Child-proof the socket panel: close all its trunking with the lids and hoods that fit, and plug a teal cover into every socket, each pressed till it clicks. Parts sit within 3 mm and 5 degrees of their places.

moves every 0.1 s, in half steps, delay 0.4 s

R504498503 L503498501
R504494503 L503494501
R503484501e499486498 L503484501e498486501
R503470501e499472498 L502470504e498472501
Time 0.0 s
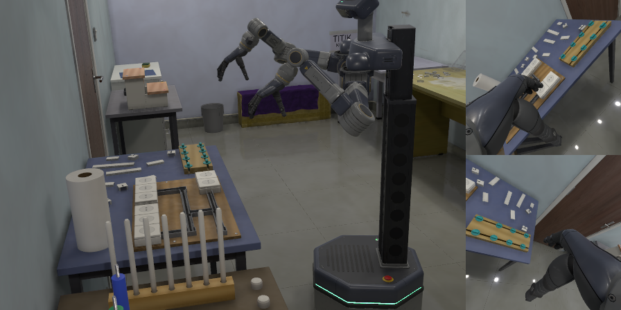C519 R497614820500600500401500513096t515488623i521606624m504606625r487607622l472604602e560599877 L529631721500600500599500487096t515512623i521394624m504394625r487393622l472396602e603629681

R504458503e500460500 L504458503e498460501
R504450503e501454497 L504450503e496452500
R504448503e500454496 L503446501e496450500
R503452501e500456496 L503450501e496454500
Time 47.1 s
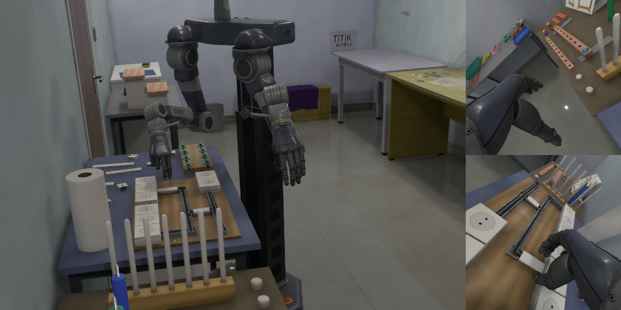C519 R435678700501600498521498402038t515521624i524573625m507573626r490540566l479539560e462654787 L537645600501600499481501598096t515512623i521394624m504394625r487393622l472396602e549649677

B494549547
B495542540
B497531529
B498517517
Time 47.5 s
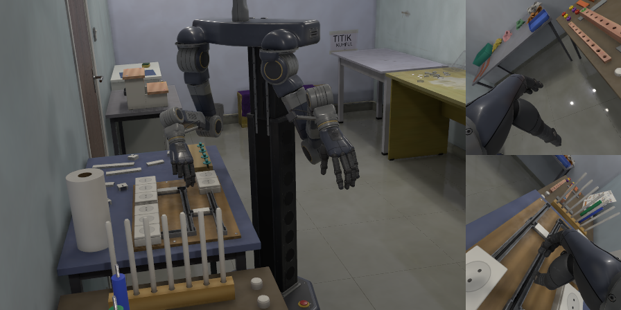C519 R461678675500600499535499406038t515521624i524573625m507573626r490540566l479539560e473654766 L577646591500600500467500594096t515512623i521394624m504394625r487393622l472396602e575649670

hold
hold
hold
hold
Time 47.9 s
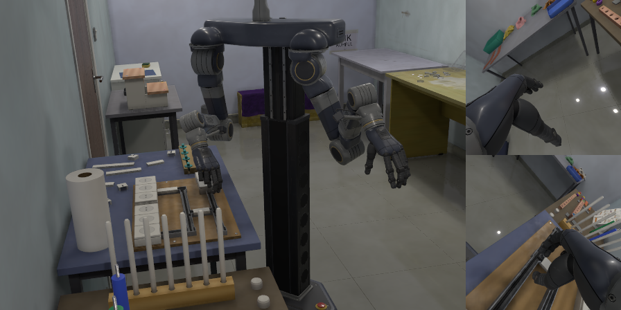C519 R478677662500600499544500410038t515521624i524573625m507573626r490540566l479539560e482654754 L602646589500600500458500591096t515512623i521394624m504394625r487393622l472396602e592649668

hold
hold
hold
hold
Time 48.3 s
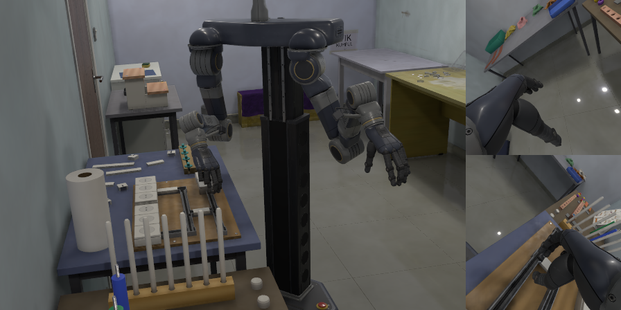C519 R477678663500600499544499410038t515521624i524573625m507573626r490540566l479539560e482654754 L600645590501600500458501591096t515512623i521394624m504394625r487393622l472396602e592649668

hold
hold
R482498508500502500500
R461498516500504500500
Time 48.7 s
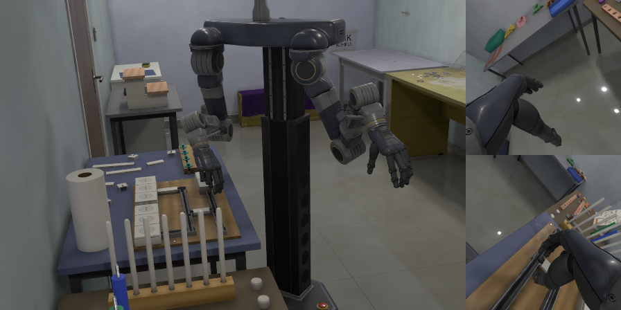C519 R478678663500600499544499410038t515521624i524573625m507573626r490540566l479539560e482654754 L601646590500600500458500591096t515512623i521394624m504394625r487393622l472396602e592649668

R438498522500506500500
R419500529500506500500
R408500539500508500500
R406500544500508500500
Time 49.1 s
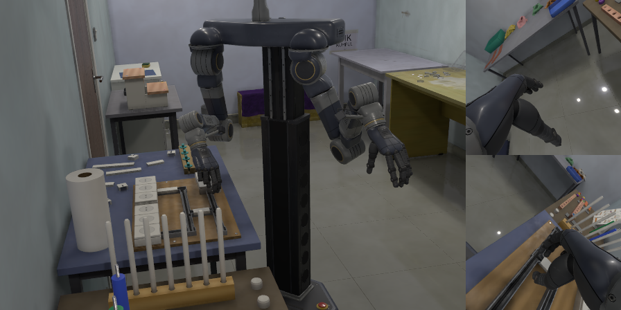C519 R473677664500600499542499409038t515521624i524573625m507573626r490540566l479539560e483654754 L601646590500600500458500591096t515512623i521394624m504394625r487393622l472396602e592649668

R408500549500508500500
R411500550500508500500
R412500552503508501500
R412500552503508501500
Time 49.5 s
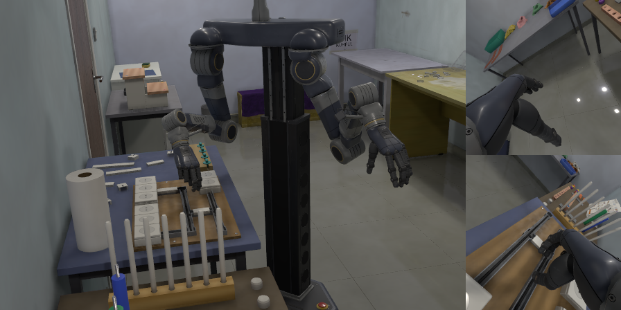C519 R454677672500600499537499407038t515521624i524573625m507573626r490540566l479539560e485654751 L601646590500600500458500591096t515512623i521394624m504394625r487393622l472396602e592649668

R413500554500510500500
R413500556500510500500
R413500556501508502500
R413500556503508501500
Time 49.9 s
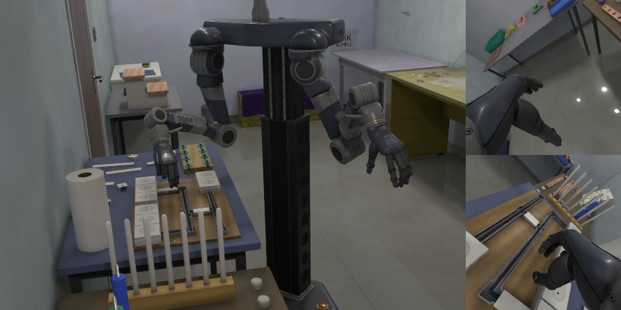C519 R435677683500600499531499405038t515521624i524573625m507573626r490540566l479539560e483656742 L601646590500600500458500591096t515512623i521394624m504394625r487393622l472396602e592649668

R413500556503508501500
R414500558500508500500
R414500558500510500500
R416498557501510502500e425484486
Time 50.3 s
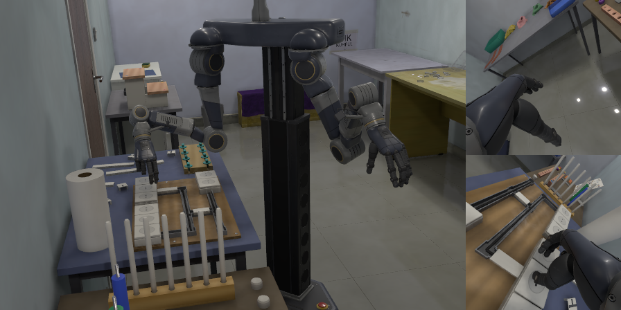C519 R416678695500600499525499403038t515521624i524573625m507573626r490540566l479539560e473656731 L601646590500600500458500591096t515512623i521394624m504394625r487393622l472396602e592649668

R416498557503508501500e424482502
R414500558503508501500
R414500558501508502500
R416498557501508502500
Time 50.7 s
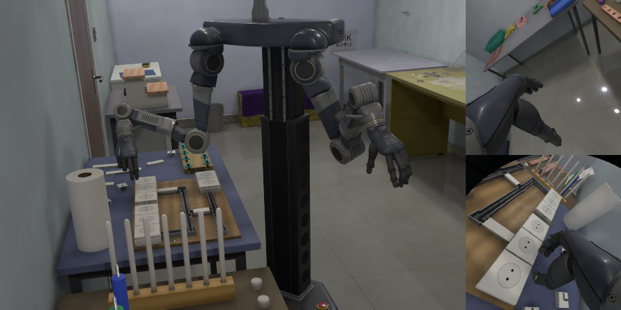C519 R397678707500600499518499402038t515521624i524573625m507573626r490540566l479539560e457654725 L600646590500600500458500591096t515512623i521394624m504394625r487393622l472396602e592649668

R415498555501508502500
R417502554501510502500
R423510552501508502500
R434518544501506502500
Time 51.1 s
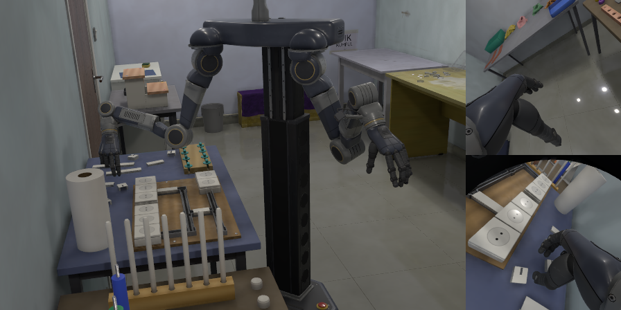C519 R381678719500600499513499401038t515521624i524573625m507573626r490540566l479539560e444649726 L600645590500600500458500591096t515512623i521394624m504394625r487393622l472396602e592649668

R460526528
R487528510500502500500
R501518502
hold
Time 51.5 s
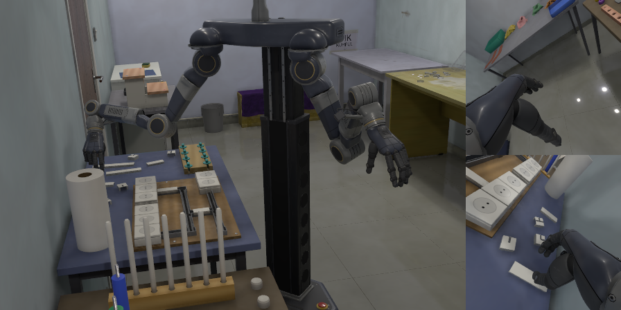C519 R363679730500600500507500400038t515521624i524573625m507573626r490540566l479539560e428640732 L600645590500600500458500591096t515512623i521394624m504394625r487393622l472396602e592649668

hold
hold
hold
hold
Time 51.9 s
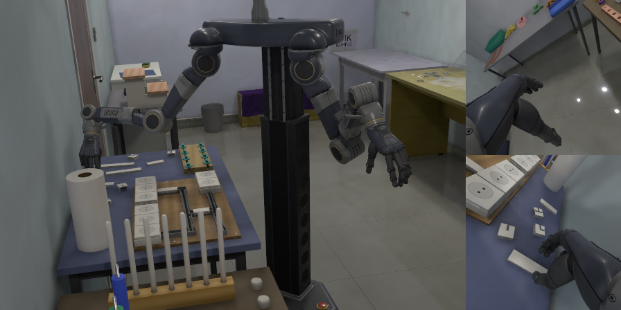C519 R359684733501600500506500400038t515521624i524573625m507573626r490540566l479539560e424637735 L600645590500600500458500591096t515512623i521394624m504394625r487393622l472396602e592649668

hold
R504498498
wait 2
R501500502
hold
R501508502
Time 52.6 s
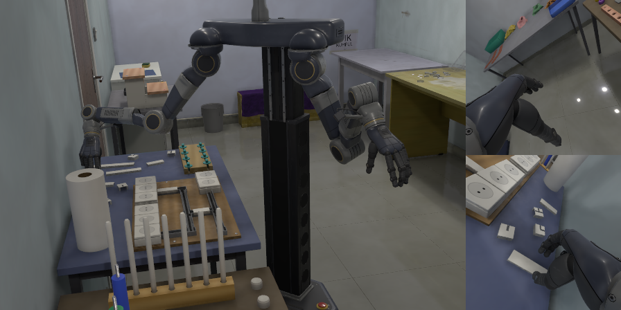C519 R360684732500600500506500400038t515521624i524573625m507573626r490540566l479539560e425637735 L600645590500600500458500591096t515512623i521394624m504394625r487393622l472396602e592649668

R501526502
R501540502501502502500
R501546502
R503540501
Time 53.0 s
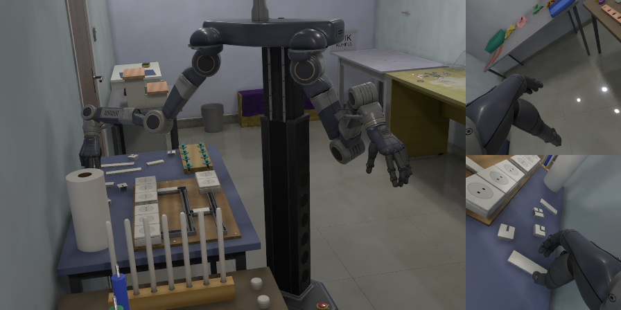C519 R360684732500600500506500400038t515521624i524573625m507573626r490540566l479539560e425637735 L600645590500600500458500591096t515512623i521394624m504394625r487393622l472396602e592649668

R503528501
R501516502
hold
hold
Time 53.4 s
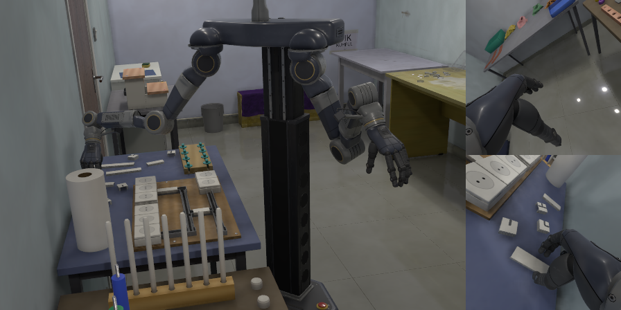C519 R359693733500600500505500400038t515521624i524573625m507573626r490540566l479539560e425638736 L600645590500600500458500591096t515512623i521394624m504394625r487393622l472396602e592649668

Rm500499500
hold
Rt500504500i500495500m500495500
Rt500505500
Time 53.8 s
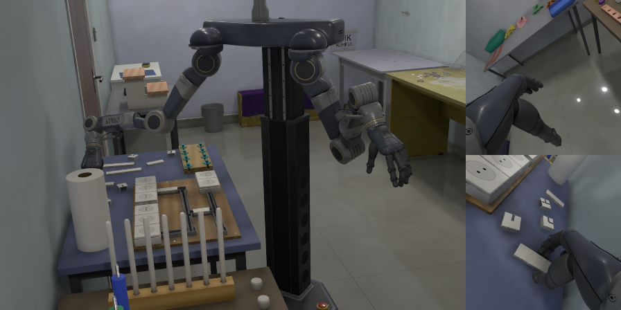C519 R359696733500600500505500400037t515521624i524573625m507573625r490540566l479539560e425638736 L601645590500600500458500591096t515512623i521394624m504394625r487393622l472396602e592649668

Ri500495500m500495500
Rt500505500i500495500m500495500
Rt500505500i500495500m500495500
Rt500505500i500494500m500495500
Rt500501500i500494500m500499500
Rt500506499i499498499m500498499
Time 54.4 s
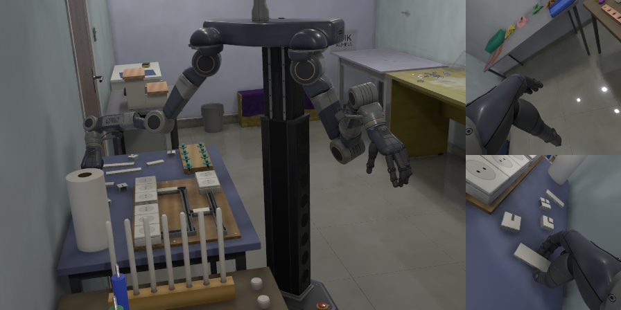C519 R359696733499600500505500400030t515524625i524569625m507568625r490540566l479539560e425638736 L600646590500600500458500591096t515512623i521394624m504394625r487393622l472396602e592649668

Rt500513497i499496498m499495498r500500498l500501498
R504504503t501520494i499493497m499492496r500500497l500500497
Rt501520494i499492498
Rm500491497r500500497l501500497
